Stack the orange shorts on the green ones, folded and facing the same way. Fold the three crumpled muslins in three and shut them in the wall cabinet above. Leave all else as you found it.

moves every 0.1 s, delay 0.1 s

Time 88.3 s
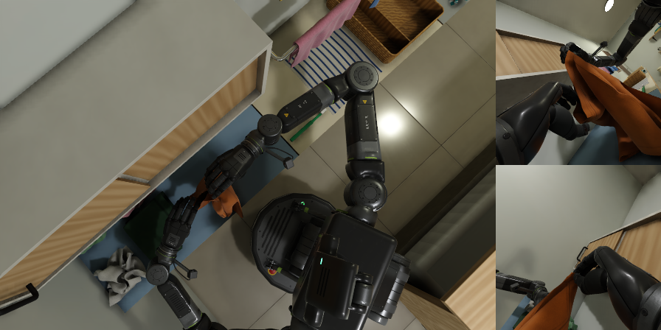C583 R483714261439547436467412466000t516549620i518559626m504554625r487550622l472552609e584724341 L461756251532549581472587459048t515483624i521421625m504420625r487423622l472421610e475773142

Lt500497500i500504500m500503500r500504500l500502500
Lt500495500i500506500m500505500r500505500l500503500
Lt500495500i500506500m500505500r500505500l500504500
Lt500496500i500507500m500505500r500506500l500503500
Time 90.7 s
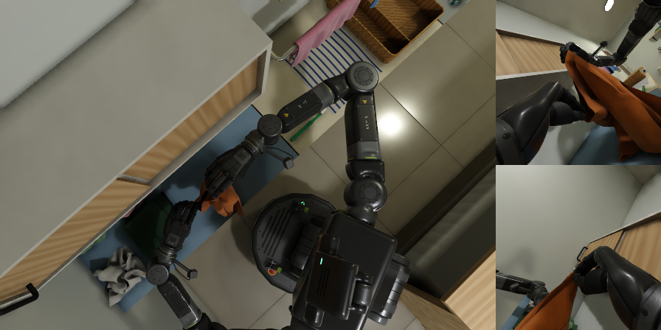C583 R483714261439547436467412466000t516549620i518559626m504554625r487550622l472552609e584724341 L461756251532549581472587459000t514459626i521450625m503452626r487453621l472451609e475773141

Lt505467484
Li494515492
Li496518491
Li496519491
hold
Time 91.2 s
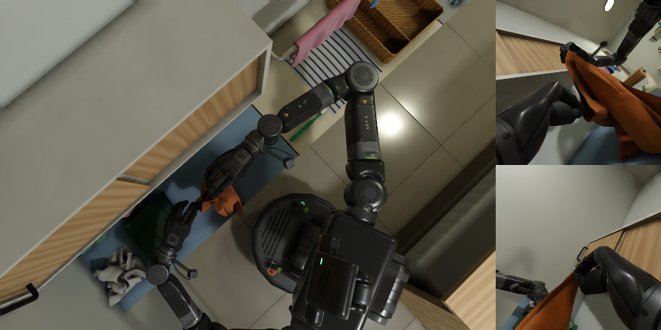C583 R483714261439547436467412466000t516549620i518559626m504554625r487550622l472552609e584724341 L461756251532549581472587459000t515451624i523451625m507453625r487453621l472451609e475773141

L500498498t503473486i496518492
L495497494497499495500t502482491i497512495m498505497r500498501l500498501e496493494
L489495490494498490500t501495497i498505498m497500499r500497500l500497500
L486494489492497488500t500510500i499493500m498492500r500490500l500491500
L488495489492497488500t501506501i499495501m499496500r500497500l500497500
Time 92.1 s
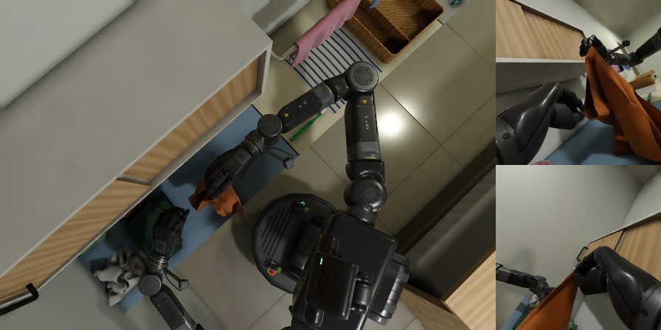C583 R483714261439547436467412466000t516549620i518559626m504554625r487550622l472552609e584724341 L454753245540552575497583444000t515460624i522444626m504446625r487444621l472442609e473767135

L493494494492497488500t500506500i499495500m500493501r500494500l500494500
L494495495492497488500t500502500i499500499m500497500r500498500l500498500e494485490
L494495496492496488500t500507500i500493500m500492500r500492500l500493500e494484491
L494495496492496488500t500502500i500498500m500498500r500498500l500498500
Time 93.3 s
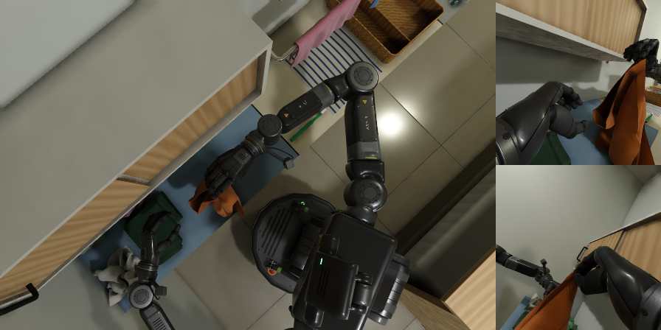C583 R483714261439547436467412466000t516549620i518559626m504554625r487550622l472552609e584724341 L446748240560550563544546423035t515478624i521428625m504428625r488428622l472426609e467750126

L497495499492496488500t500507500i500494500m500494500r500494500l500494500
L498495499493497489500l500495500e496485498
L500497500495498493500i500496500r500496500
L501498500498499497500
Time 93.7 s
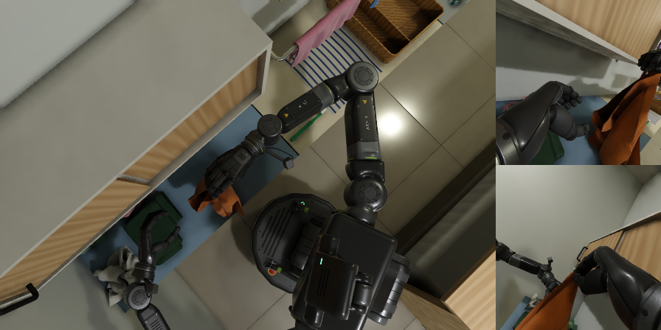C583 R483714261439547436467412466000t516549620i518559626m504554625r487550622l472552609e584724341 L445747240564546561553530421045t514483624i521423626m504423625r488423622l472421609e465745125

hold
hold
hold
hold
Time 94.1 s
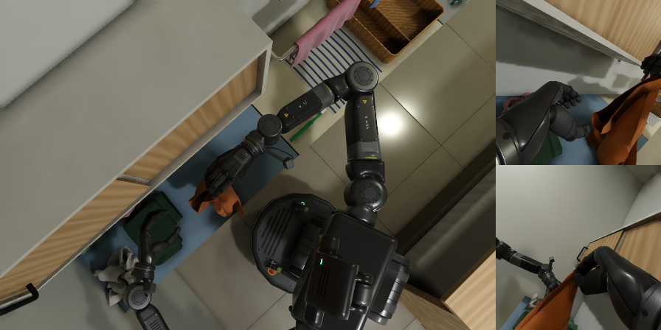C583 R483714261439547436467412466000t516549620i518559626m504554625r487550622l472552609e584724341 L445746240566545560556525421050t514486624i521421625m504421625r488420622l472418609e465744125

hold
L502499500
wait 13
L503499507501501501500t501499500i500501500m500501500r500501500l500502500
L505499514502501501500t501497500i500503500m500502500r500503500
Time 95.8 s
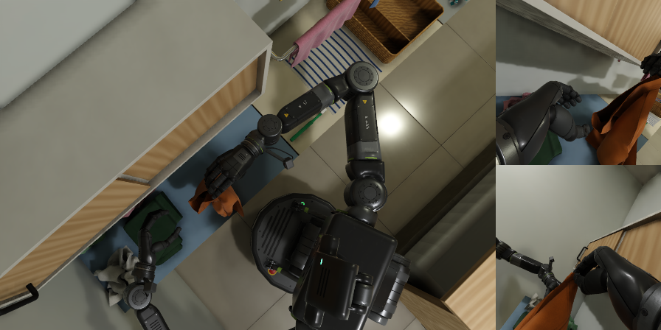C583 R483714261439547436467412466000t516549620i518559626m504554625r487550622l472552609e584723341 L445746240566545560556525421050t514486624i521421625m504421625r488420622l472418609e465744125

L506499517503501501500t501494500i500502500m500501500l500502500
L506499516503501500500t500498500i500502500m500502500
L507499514503501500500t500498500i500502500r500502500l500502500
L508499512503501501500t500493499i500505499m500503499r500502500l500503500
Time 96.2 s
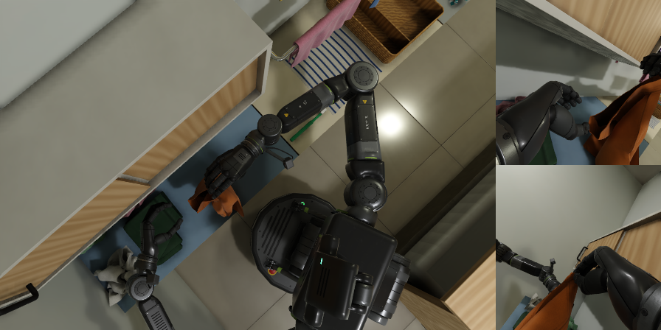C583 R483714261439547436467412466000t516549620i518559626m504554625r487550622l472552609e584723341 L447746246566544561554528421044t515481624i521423626m504423625r488423622l472420609e464746130

L509499511502501501500t500499500i500501500m500501500
L509500510502501501500t500496500i500503500m500502500
L510502509t500503500i500499500
L510504507m500501500
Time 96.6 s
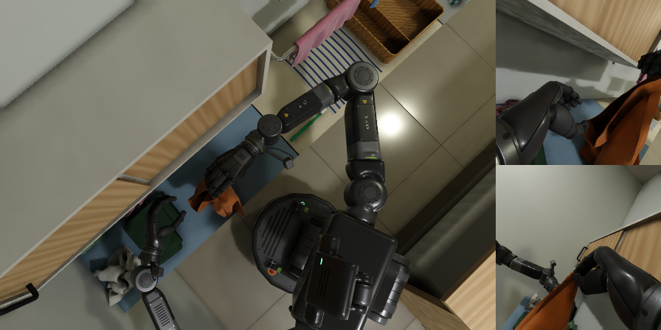C583 R483714261439547436467412466000t516549620i518559626m504554625r487550622l472552609e584723341 L450746252567542561552531421038t515478624i521426625m504425625r488425622l472423609e463748134

L510505507
L509505507
L508505507
L508504506e499500503
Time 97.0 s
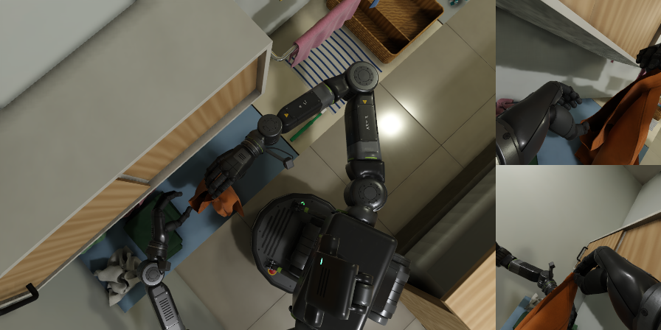C583 R483714261439547436467412466000t516549620i518559626m504554625r487550622l472552609e584723341 L454749255567542561552532421040t515481624i521426625m504426625r488425622l472423609e463750135

L508504505e498499502
L507503505
L507503505
L507502505
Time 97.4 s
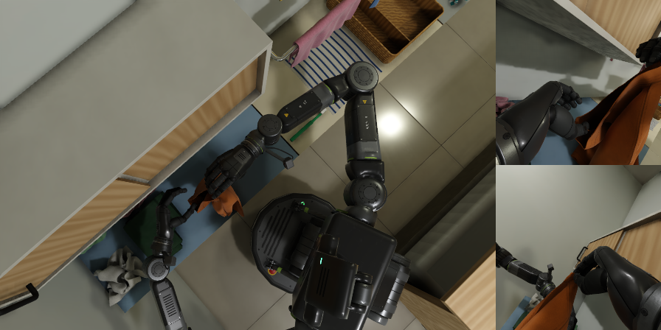C583 R483714261439547436467412466000t516549620i518559626m504554625r487550622l472552609e584724341 L457751257567542561552532421040t515481624i521426625m504426625r488425622l472423609e463750136

L507503505
L506503504
L504501502
hold
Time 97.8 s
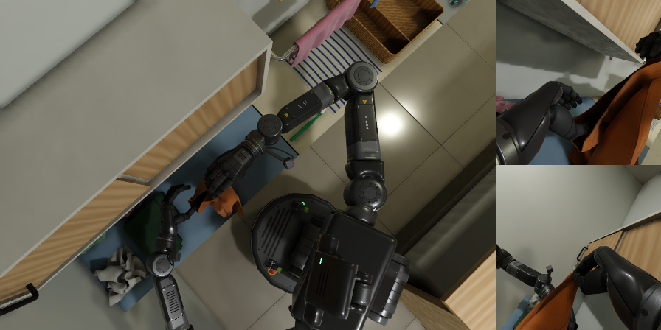C583 R483714261439547436467412466000t516549620i518559626m504554625r487550622l472552609e584724341 L459752260567542561552532421040t515481624i521426625m504426625r488425622l472423609e463751138

hold
hold
L501499499r500503500l500503500
L502500499t500494500i500502500m500501500r500506500l500505500
L502500498t500499500i500501500m500502500r500502500l500501500
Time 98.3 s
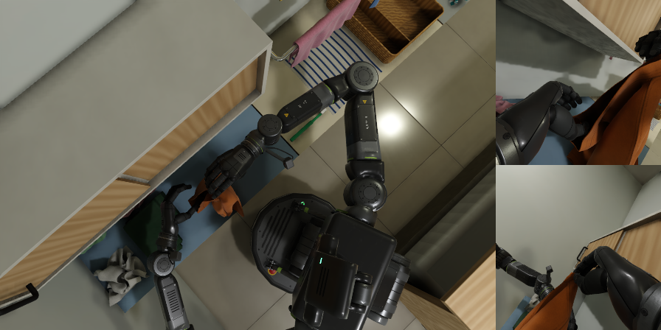C583 R483714261439547436467412466000t516549620i518559626m504554625r487550622l472552609e584724341 L460753260567542561552532421040t515480624i521426625m504426625r488426622l472425609e463751138

L502500498t500496500i500504500m500505500r500505500l500505500
L502499498t500497500i500504500r500504500
L502499498i500506500m500505500r500505500l500505500
L502499498t500497500m500505500r500504500l500504500
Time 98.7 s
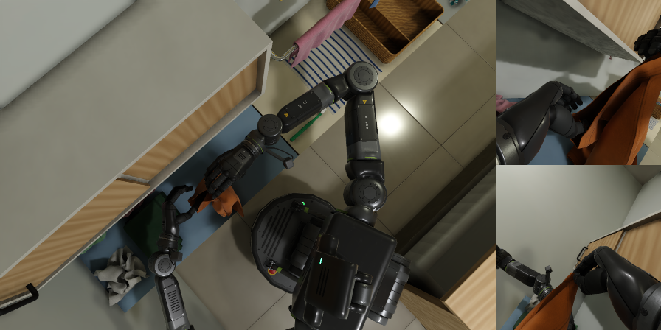C583 R483714261439547436467412466000t516549620i518559626m504554625r487550622l472552609e584724341 L460753260567542561552532421030t515476624i521430625m504431625r488432622l472430609e463751137

Lt500497500i500504500m500505500r500505500l500506500
L502500498t499497500i500504500m500505500r500504500
Lt499494500i500504500m500505500r500505500l501505500
L501500498t500496500i500504500m500505500r500504500
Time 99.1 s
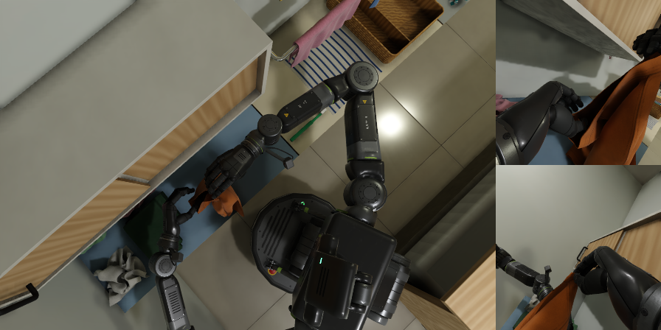C583 R483714261439547436467412466000t516549620i518559626m504554625r487550622l472552609e584724341 L461753259567542561552532421021t515472624i521436625m504437625r488438622l472436609e463751137

L501499498t500496500i500504500m500505500r500505500l500505500
L502499498t500496500i500504500m500505500r500505500l500506500
L502500498i500504500m500505500r500505500l500506500
Lt500496500i500504500m500505500r500505500l500506500
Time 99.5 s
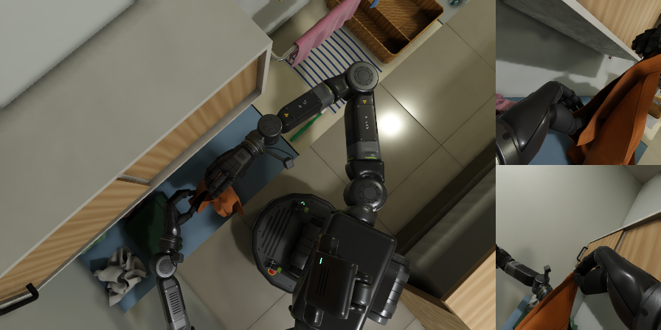C583 R483714261439547436467412466000t516549620i518559626m504554625r487550622l472552609e584724341 L461753259567542561552532421010t515467624i521441625m504444625r488444622l472443610e463751136

L501499499t500496500i500504500m500505500r500505500l500506500
Lt500496500i500505500m500505500r500505500l500506500
Lt500496500i500505500m500505500r500505500
Lt500496500i500505500m500505500
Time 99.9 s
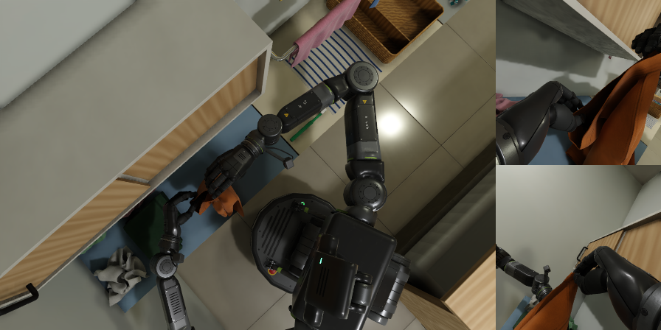C583 R483714261439547436467412466000t516549620i518559626m504554625r487550622l472552609e584724341 L462754259567542561552532421000t515462624i521446625m504450626r488450622l472450610e463751136

Lt500495500i500505499
Lt500494500i500506499
Lt500493500
Lt501484494i499509497m501506497
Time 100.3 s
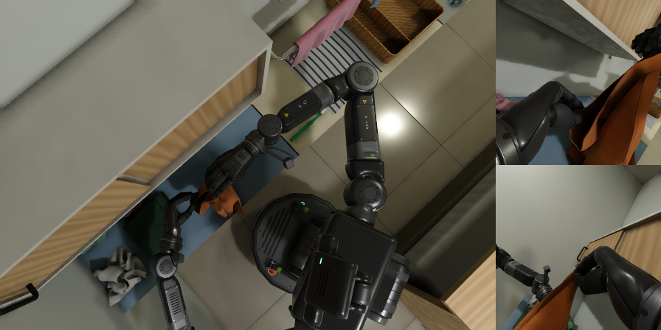C583 R483714261439547436467412466000t516549620i518559626m504554625r487550622l472552609e584724341 L462754259567542561552532421000t515462626i522448626m504451627r488453622l472451610e463751136

Lt503472487i498516493m501509495
Lt504465482i497520491m501511494
Lt503466483
Li493518492
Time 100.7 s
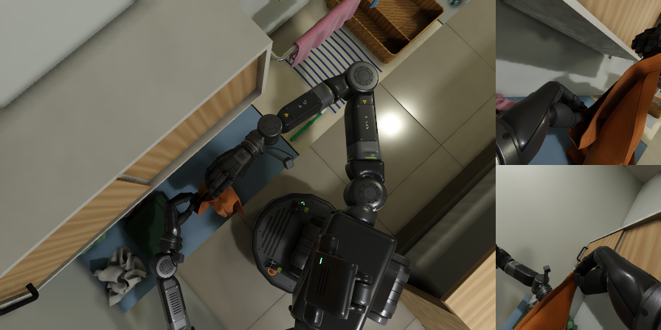C583 R483714261439547436467412466000t516549620i518559626m504554625r487550622l472552609e584724341 L462754259567542561552532421000t516459625i524449626m504454625r488453622l472451610e463751136

Lm501508495
Li497520491
hold
hold
hold
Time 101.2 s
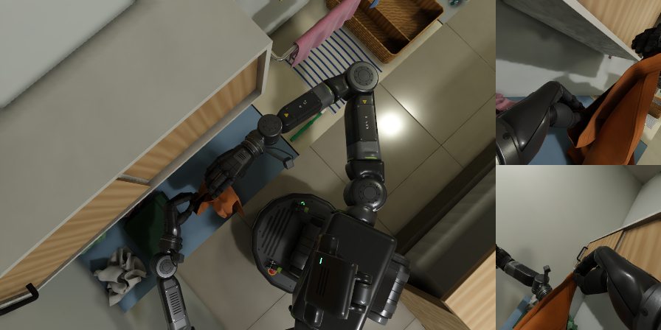C583 R483714261439547436467412466000t516549620i518559626m504554625r487550622l472552609e584724341 L462754259567542561552532421000t515459625i521448626m504454625r488453622l472451610e463751136

hold
hold
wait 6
R502497499501500500500 L501491495497498503500
R503497499502500499500 L501483491494497506500
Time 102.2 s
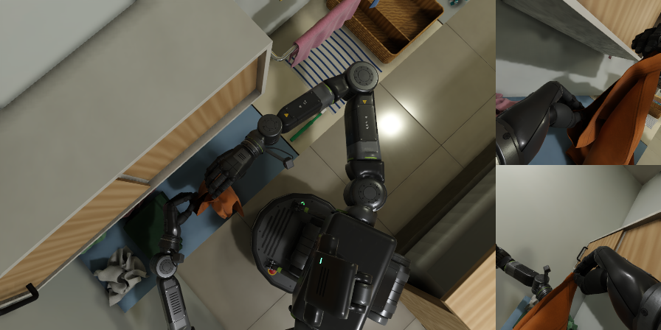C583 R483714261439547436467412466000t516549620i518559626m504554625r487550622l472552609e584724341 L462754259567543561553531421000t516458625i521447626m504454625r488453622l472451610e463751136

R504496498503500498500 L501479489492497508500
R503497499503499497500 L502480489492496508500
R502496499502499498500 L502480488492496508500
R502496499502500498500 L502481488492497507500e499463489
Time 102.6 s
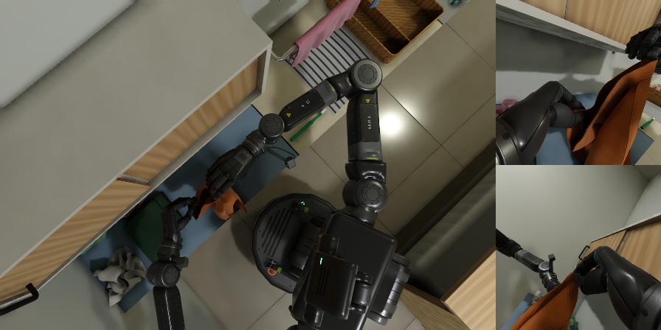C583 R484713261441551438465414463000t516549620i518559626m504554625r487550622l472552609e585719341 L462746254558556559554529421000t516458625i521447626m504454625r488453622l472451610e461738131

R503497499502500498500 L501482488492497507500
R503497499503499498500 L502482488492496508500
R503497499502499498500 L502483488493496507500
R502496499502500498500 L502482488494496507500
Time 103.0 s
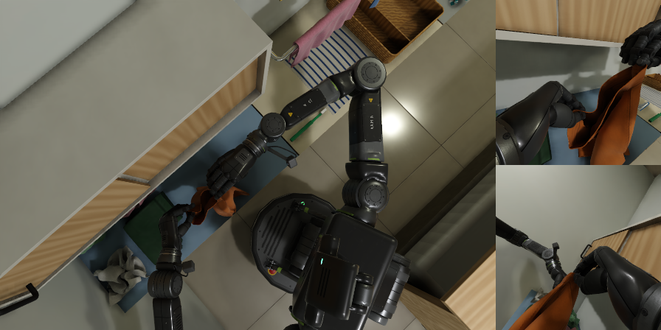C583 R485712261443554439463416460000t516549620i518559626m504554625r487550622l472552609e585715341 L462740250549567555555525420000t516458625i521447626m504454625r488453622l472451610e461723126

R502497499503500498500 L502484487494496506500
R502497498503499498500 L503483486495496505500
R502497499502499498500 L502484485496496505500
R502497499502499498500 L502485485497496505500
